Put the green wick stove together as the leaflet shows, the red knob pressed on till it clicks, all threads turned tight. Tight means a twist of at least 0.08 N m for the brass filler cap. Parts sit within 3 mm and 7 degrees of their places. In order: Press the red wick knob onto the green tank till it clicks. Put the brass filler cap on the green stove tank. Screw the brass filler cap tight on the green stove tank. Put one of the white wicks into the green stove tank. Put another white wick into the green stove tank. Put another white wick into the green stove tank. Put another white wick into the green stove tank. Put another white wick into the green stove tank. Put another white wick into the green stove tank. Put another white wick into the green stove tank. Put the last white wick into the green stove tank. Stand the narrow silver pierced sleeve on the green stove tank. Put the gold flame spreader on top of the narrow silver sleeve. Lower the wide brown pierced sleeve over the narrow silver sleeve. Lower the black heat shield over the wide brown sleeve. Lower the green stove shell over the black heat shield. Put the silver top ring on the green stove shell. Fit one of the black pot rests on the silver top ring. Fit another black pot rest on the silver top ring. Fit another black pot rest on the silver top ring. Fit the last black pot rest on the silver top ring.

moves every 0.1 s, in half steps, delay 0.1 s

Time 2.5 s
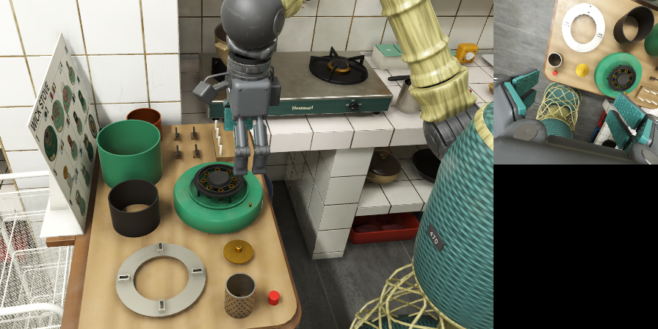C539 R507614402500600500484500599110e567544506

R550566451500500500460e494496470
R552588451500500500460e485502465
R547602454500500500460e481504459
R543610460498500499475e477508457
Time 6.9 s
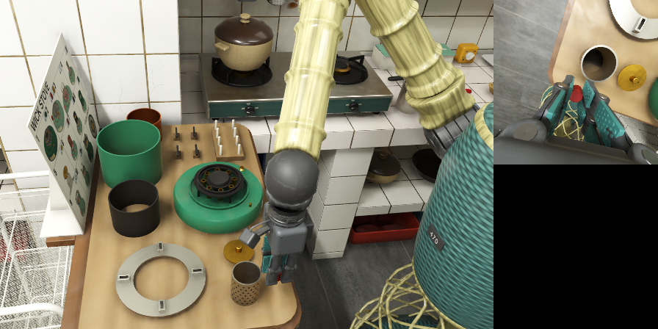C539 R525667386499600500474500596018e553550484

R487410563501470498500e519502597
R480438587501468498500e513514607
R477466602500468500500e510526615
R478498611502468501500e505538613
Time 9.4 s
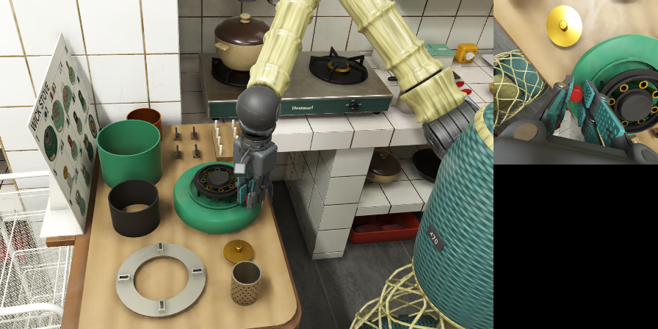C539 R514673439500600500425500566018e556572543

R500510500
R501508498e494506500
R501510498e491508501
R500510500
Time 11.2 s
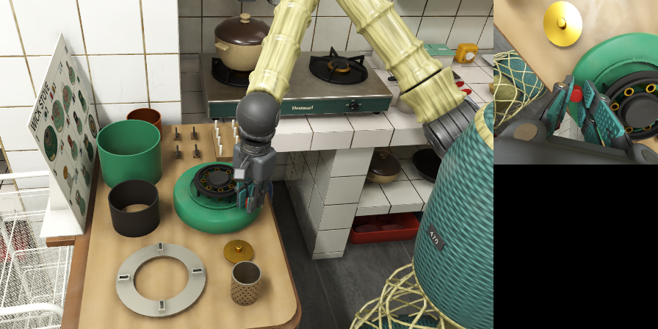C539 R513676439500600500425500566018e555572542

hold
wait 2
R502498501501498498512
hold
hold
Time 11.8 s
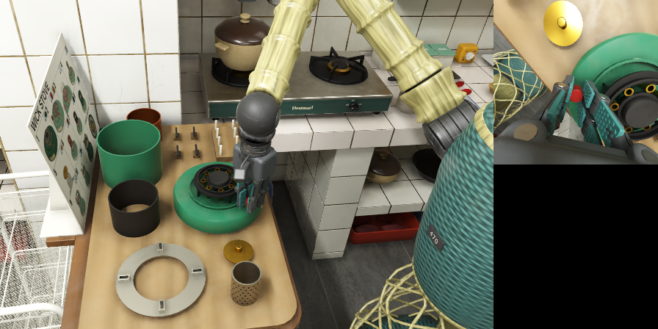C539 R514676439500600500425500566022e555572542

R500500500
R498490499
R498472499
R489450507500504500500e518494515
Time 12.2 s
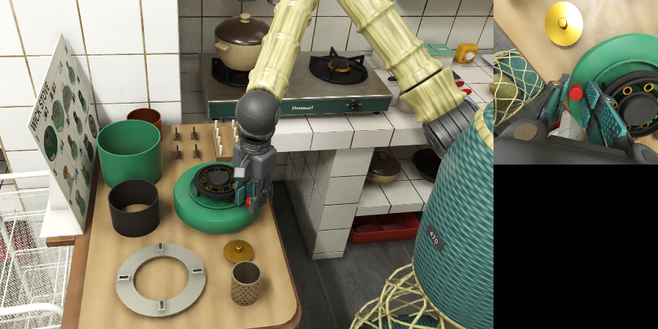C539 R513674439500600500425500566030e555572542

R471432521500506500500e525494524
R448428536500510500500e526498529
R430434551500512500500e521504529
R417446561500514500500e514508525
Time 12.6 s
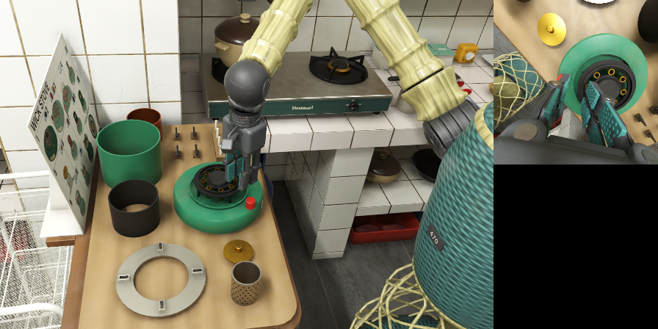C539 R506660445500600500429500570030e560571546

R412456565500516500500e508510520
R409464566502518501500e500510513
R406472568502520501500e495510507
R404478569502520501500e491510501
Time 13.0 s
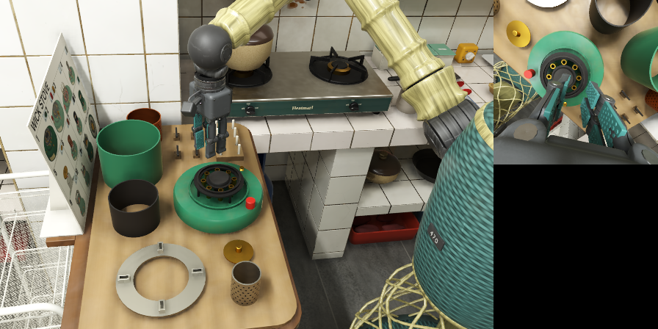C539 R489652458501600499436501577030e562573551

R403482571502520501500e486512497
R402488572502522501500e483512494
R403492571501522503500e478514490
R403498571503520503500e473516486
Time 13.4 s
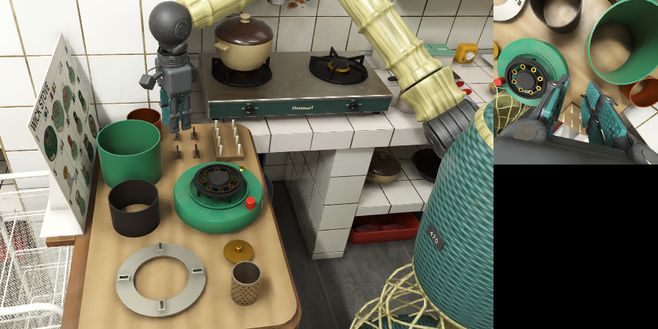C539 R466647475501600499451501587030e559576551

R403504571504520501500e468518482
R403512571502522501500
R403518571502522501500
R406528569501520503500
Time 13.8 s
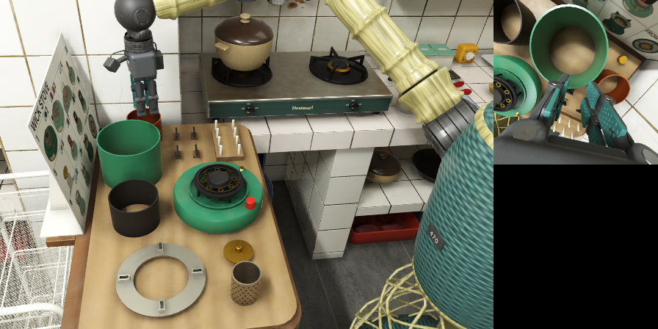C539 R445648491502600499465501594030e552580547

R409538566501518503500e452540474
R415554562501516503500e450548475
R421572556503516503500e450552475
R436584545503514503500e456552479
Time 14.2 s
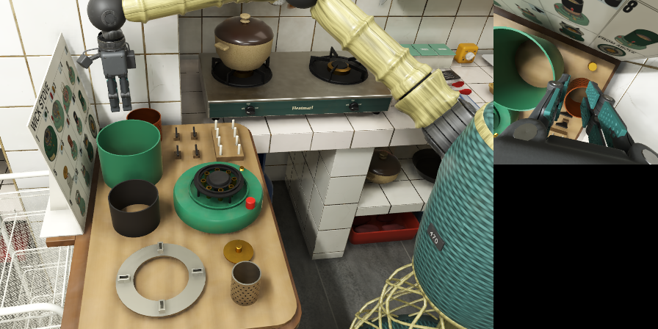C539 R427657506501600499477501597030e542588541

R457592529502512501500e466552487
R477584515502508501500
R492566505501504503500
R500538500501502503500
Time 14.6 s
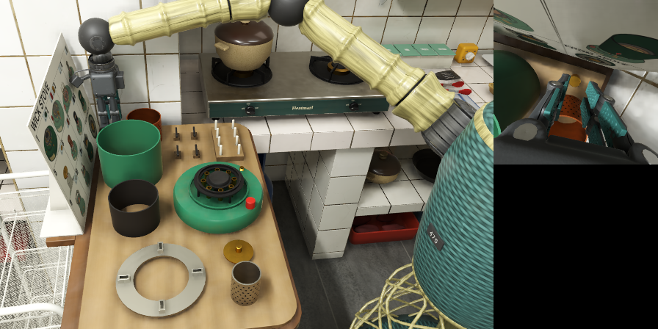C539 R418675512502600500485501599030e534599538

R503514499
hold
hold
hold
R498516493
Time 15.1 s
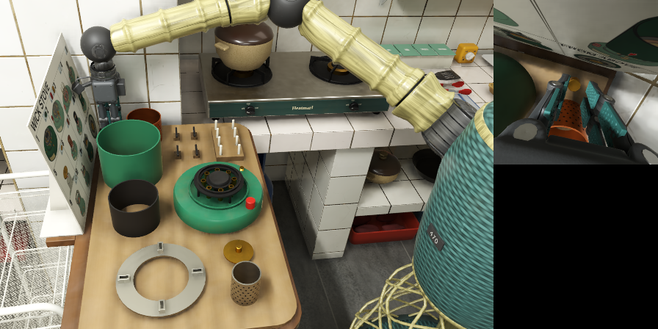C539 R418679512501600500486500599030e533600539

R498532489
R497542490
R500538496
R501524498
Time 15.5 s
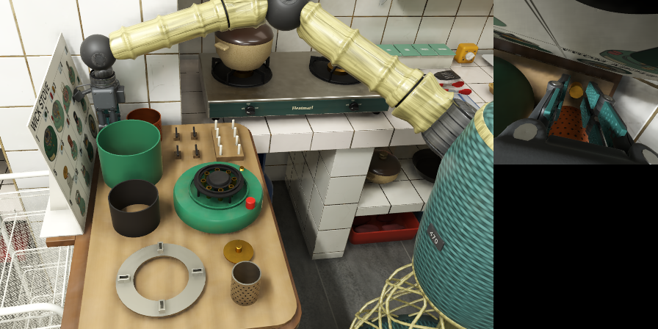C539 R418684510501600500486500599030e532602538

hold
hold
hold
R502498501499500502470
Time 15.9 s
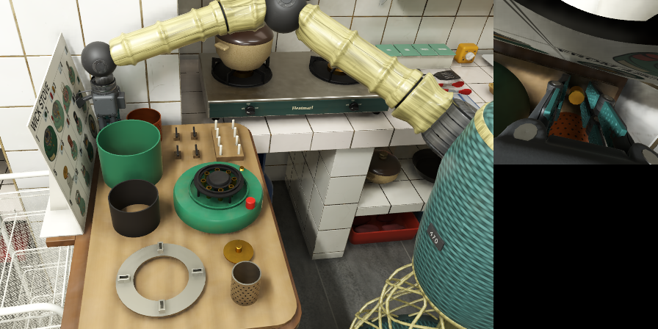C539 R418688510501600500486500599030e531603538

hold
R501498498
hold
R501496498
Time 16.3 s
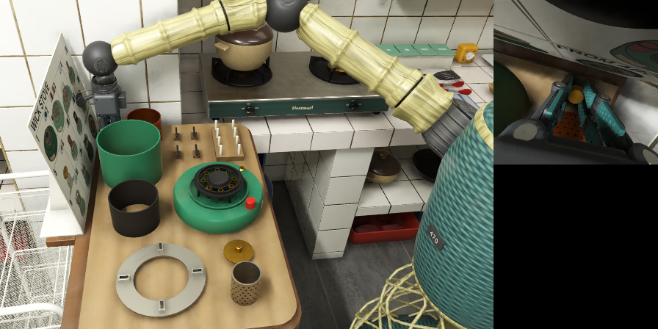C539 R418688511500600500486500599021e532603538

R500480500e501498503
R503460499500496500500e506490502
R506434496500484500500e510478502
R511412493500470500500e516470504
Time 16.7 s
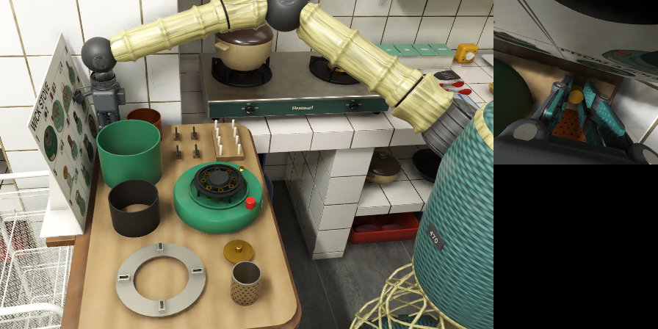C539 R418684510500600500485500599021e532602539

R524396488500456500500e524462511
R539392482501444498500e533460519
R558398475501434498500
R574408468500426500500
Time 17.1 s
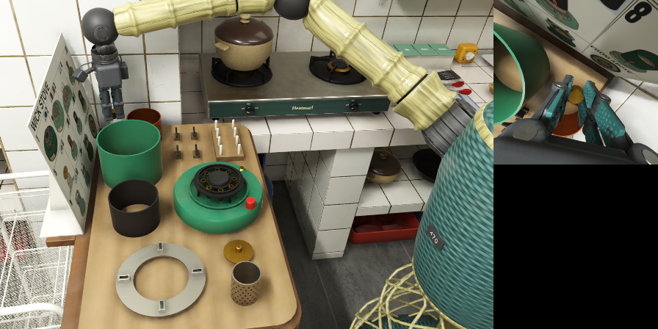C539 R423663508500600500455500589021e538594541

R589426463500420500500
R599440458501416498500e556482555
R607458454499412497500
R611472454499410497500
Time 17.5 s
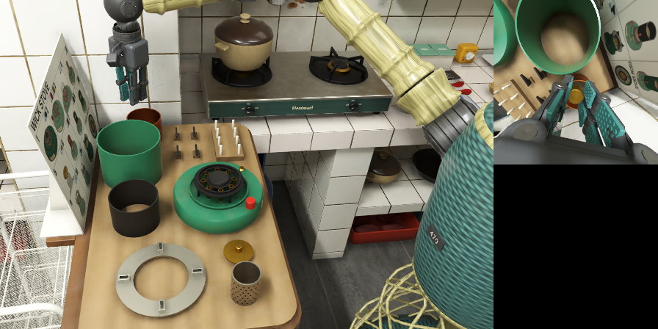C539 R441646500499600501413499549021e550587551

R614486453499410497500e546508554
R614496451499410497500e541518551
R614508451499410497500e536522547
R614516453499412497500e531524542
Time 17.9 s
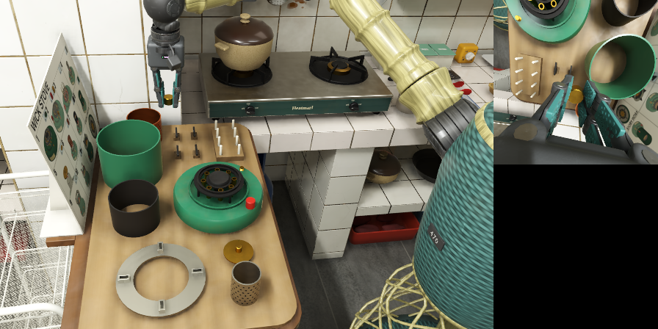C539 R465643490499600500401499484021e561588563

R612524452499416497500e527526538
R609534453499420497500e520530533
R607548454499426497500e515530529
R601558459499434497500e510532525
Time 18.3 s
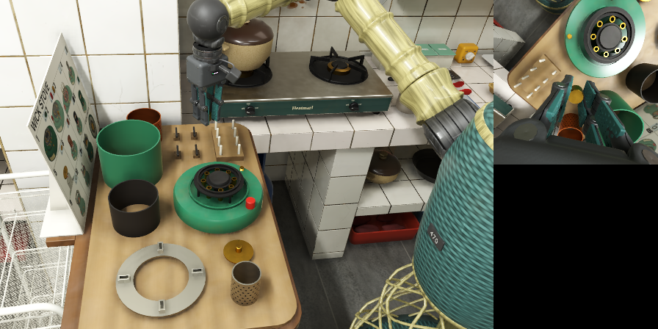C539 R488648480499600500430499429021e567593571

R586568464499444497500e504530518
R566574471499454497500e497530514
R540566483499470497500e493526508
R517552494499484497500e493522506
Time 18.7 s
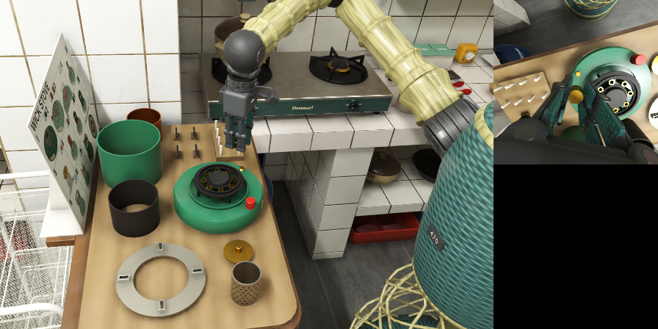C539 R506661472499600500466500406021e568599576

R505528498
R501510498500498500500
hold
hold
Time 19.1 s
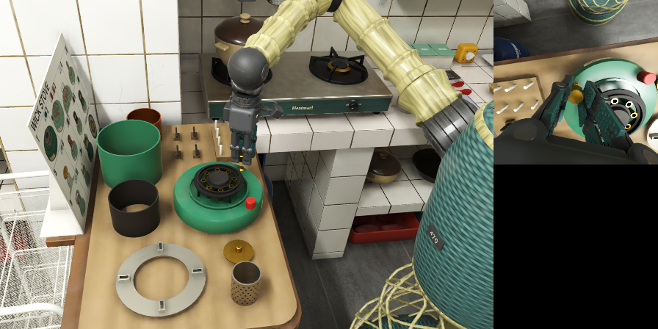C539 R509669472500600500473500404021e568602576

R501500498
R501504498
R501508498
R499510497
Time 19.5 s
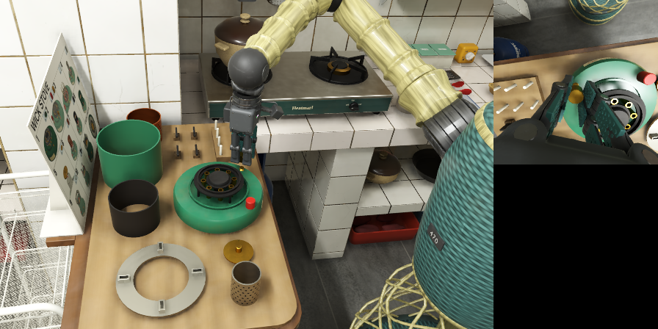C539 R509669472500600500473500404021e567602576

R498510499
R500510500
R501510498
R501510498
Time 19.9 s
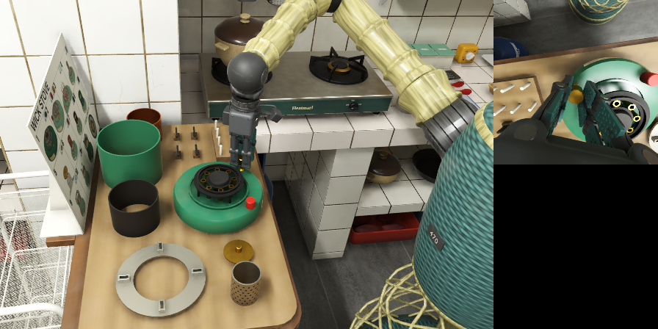C539 R508671472500600500473500404021e567603576

R501510498
R502510501
R502508501
R501508498
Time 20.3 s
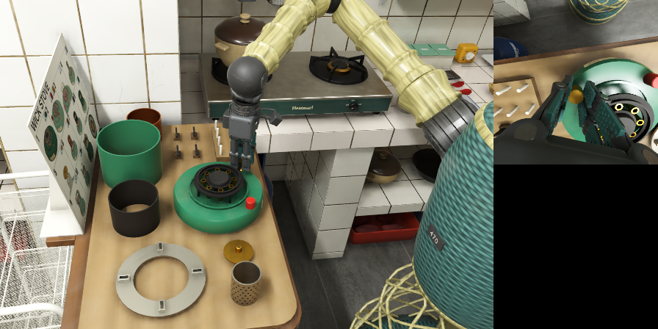C539 R508674471500600500473500404021e566603576

R501506498
hold
hold
hold
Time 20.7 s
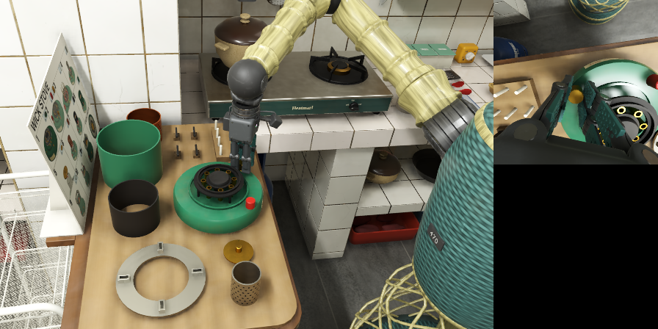C539 R508675472500600500473500404021e566604576

R499500497500528500500
R501500498500558500500e501494498
R501500498500582500500
R500500500500596500500
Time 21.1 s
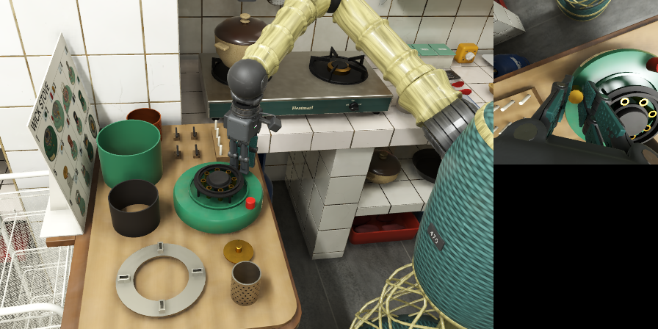C539 R508675471500600500447500415021e566603576

R500498500502602501500e505482493
R501496498500604500500
R501496498500604500500
R501496498503602499500e503476491
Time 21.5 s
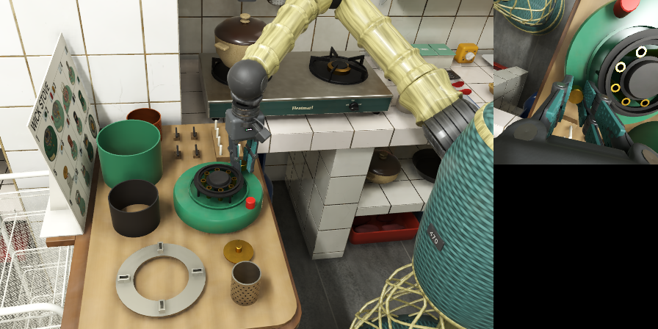C539 R508676472500600499403500476021e568599575

R501496498501604498500
R500498500501604498500e505476491
R501498498501604498500
R501496498501604498500e504474489
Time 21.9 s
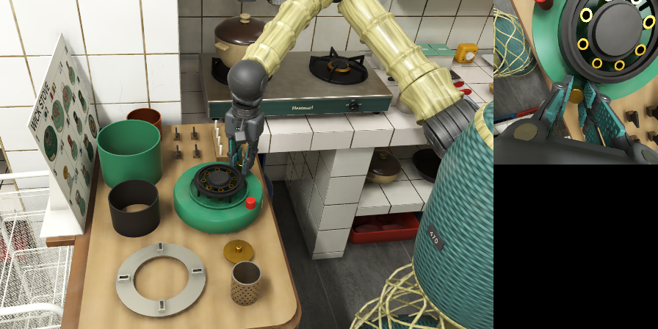C539 R508676472500600500414500551021e569594573

R501496498501604498500
R501498498501604498500e507472488
R501496498501604498500
R501496498501604498500e508468484
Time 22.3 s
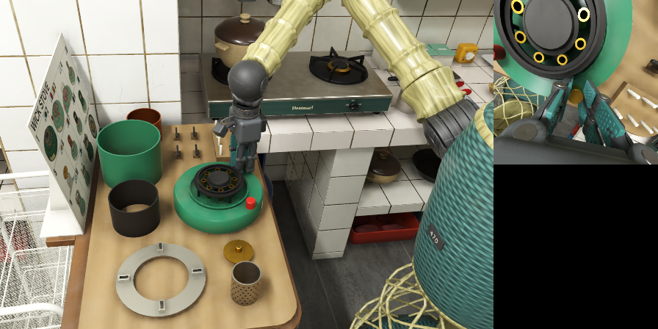C539 R508676472500600500474500597021e570588570

R501496498501606498500
R501498498500608500500e510462480
R501496498500610500500
R501496498501610498500e512458474
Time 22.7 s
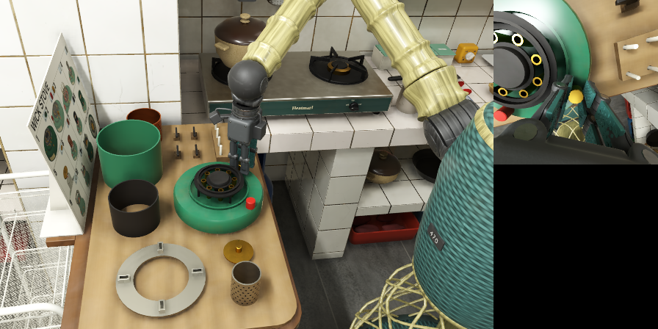C539 R508676472500600500552500586021e572580566

R501496498501608498500
R501498498500610500500e513452466
R501496498501612498500e513448460
R499496497503608499500e512446456
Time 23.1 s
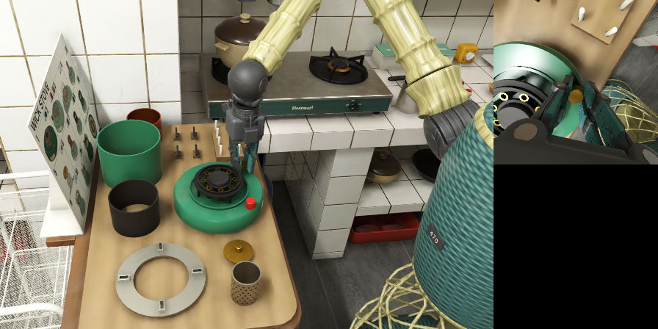C539 R509676471500600499598500521021e575570560

R501500498502456501500
hold
R499502502
hold
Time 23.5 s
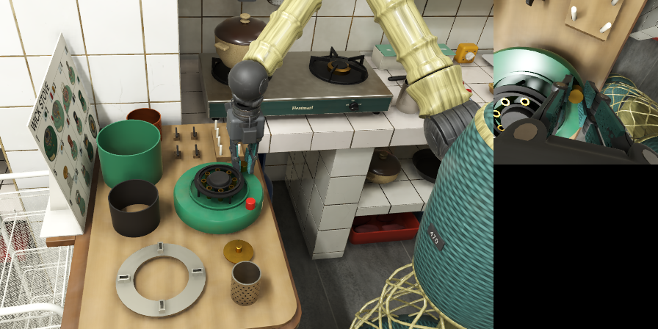C539 R509676471500600499596500528021e575569558

hold
R501498496500500500500
hold
hold
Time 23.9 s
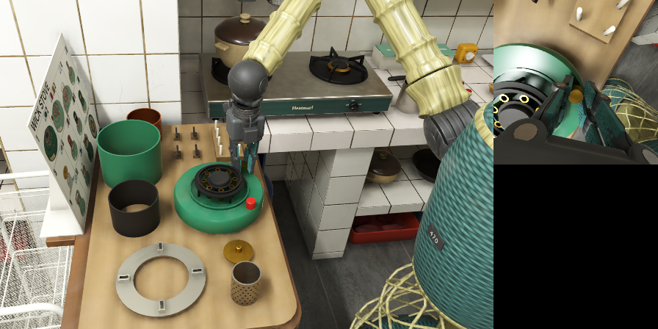C539 R509676472500600500596500528021e575569559

hold
R501498498500490500510
R501500498500478500507
R500500500500454500500e493526519
R499500497500428500500
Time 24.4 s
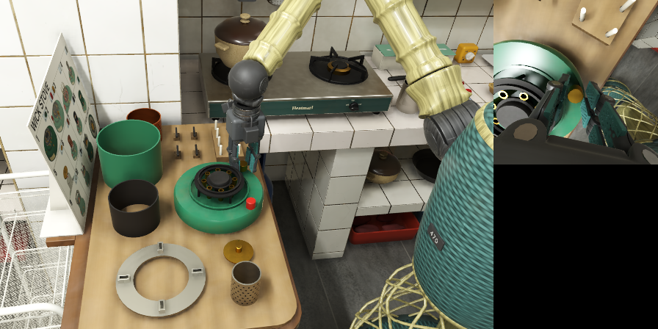C539 R509676472500600500594500535030e575570560

R500500500500408500500e489544530
R500498500499396502500
R500500500497392501500e490546528
R500500500500392500500e489542524
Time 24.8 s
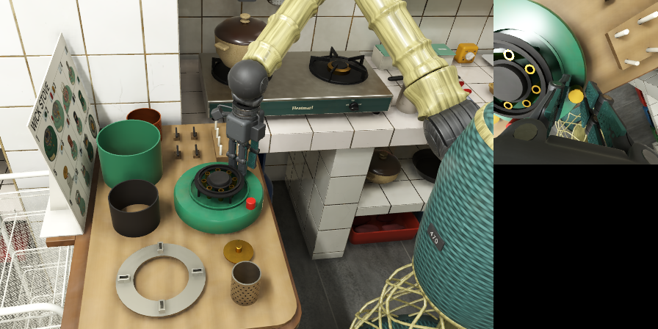C539 R508676471500600500553500585028e573579565

R500500500500394500500
R501498498500396500500e491536518
R501498498499396502500
R501500498499396502500e493530514
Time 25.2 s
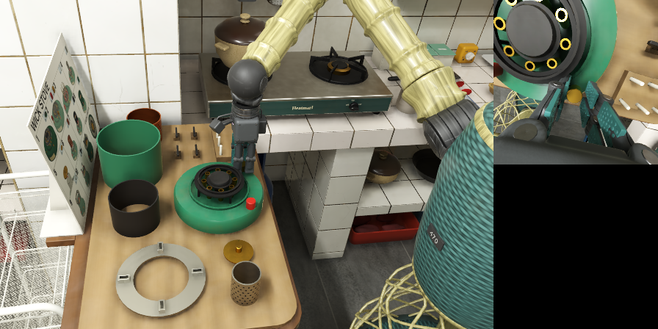C539 R509675472500600500477500597028e571587570

R501500498500396500500
R501498498500396500500e491528512
R500498500499396502500
R500500500499396502500e494526511
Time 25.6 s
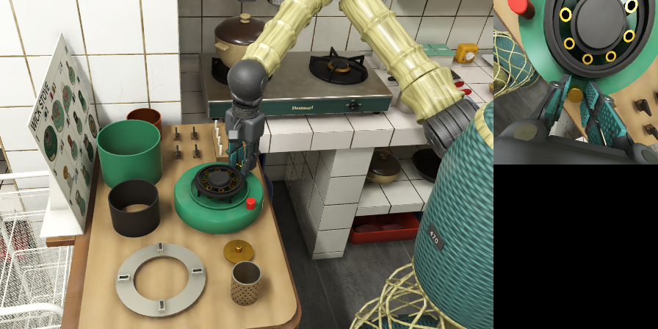C539 R508675471500600500415500553028e569593573

R501498498500396500500
R501500498500396500500e495524509
R501498498499396502500
R501498498499396502500e495522507
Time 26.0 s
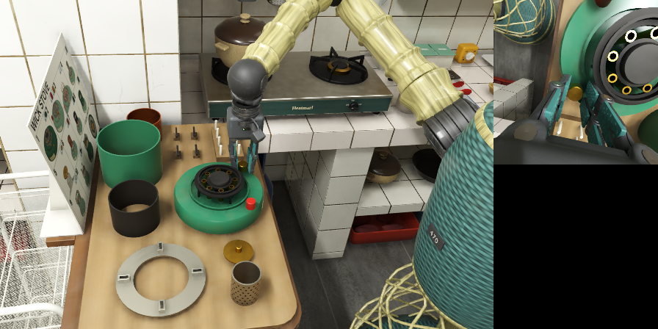C539 R508675472500600499402500478028e568598575

R501498498500396500500
R500500500500396500500
R500500500500396500500e493522506
R501498498499396502500
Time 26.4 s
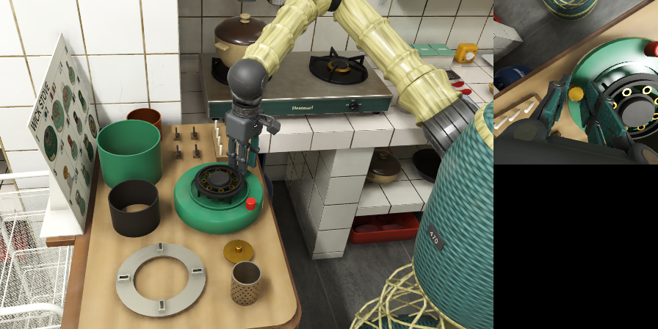C539 R508675471500600500446500416028e567602576

R500500500499400502500
R500500500500408500500
R501498498500420500500e496516505
R501498498500440500500
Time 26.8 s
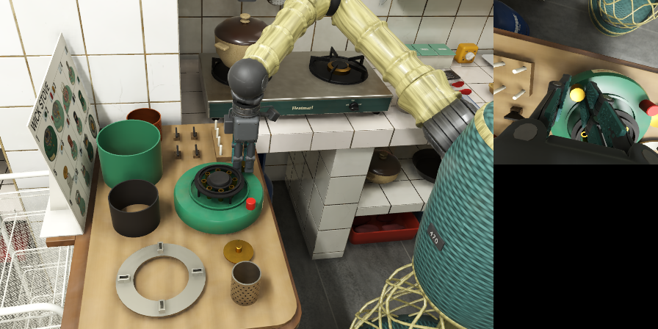C539 R508675472500600500517500402028e566605577

R502500501500460500500
R501500498500480500500
R501500498
hold
